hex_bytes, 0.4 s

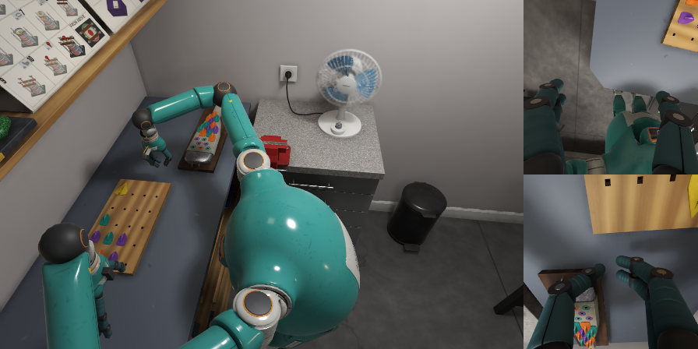R -418 900 921, 1 99 10, -99 -1 14, 14, tips 0 -16 146, 12 15 146, -12 15 146. L -353 719 298, 0 100 0, -2 0 100, 126, tips 0 75 145, 12 -74 147, -12 -74 147. Base. Camera 1002, -1 73 69, 100 2 0

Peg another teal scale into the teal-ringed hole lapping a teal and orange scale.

C1BA9D79A800800800E2B800800800800800800800800800800800800800800800000800800800800800800800800800800800800
